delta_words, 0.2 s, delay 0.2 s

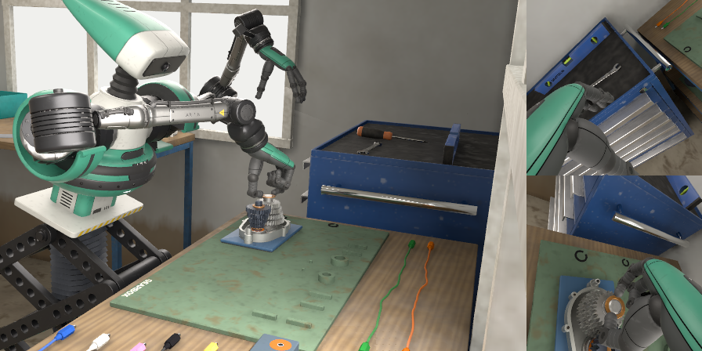R 26 335 1214, -1 100 2, 79 0 61, 13, tips 17 27 107, 18 65 108, 6 44 65, -10 42 58, -22 41 52. L 49 156 1608, 0 100 0, -92 0 39, 96, tips 15 12 123, 21 -106 124, 4 -106 125, -13 -107 122, -28 -104 102. Base. Camera 422, 1 23 97, 100 -5 0

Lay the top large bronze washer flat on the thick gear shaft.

R down 5 away 1 tipaway 1 tipleft 1 close 13t500503498i501495498m500500500r500500500l500500500 L right 0 B500500500
